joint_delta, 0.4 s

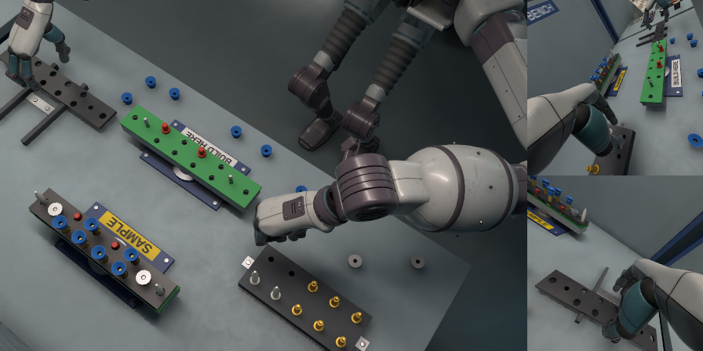R joints 98 65 -43 104 65 -79 28, 790 -416 79, 0 0 -100, 100 5 0, 71, tips 22 12 154, 30 104 155, 6 104 155. L joints 119 58 -65 101 91 -71 -4, 784 247 118, 1 1 -100, -69 72 0, 12, tips 21 -35 153, 23 -81 155, 9 -54 93. Torso joints 270. Base. Camera 1088 429 1058, -36 -27 -89, -63 78 2

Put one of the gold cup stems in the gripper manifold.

R501500500500501498500499t500500500i500500500m500500500 L494538498441542502400499t500500500i500500500m500500500 T499 B500500500
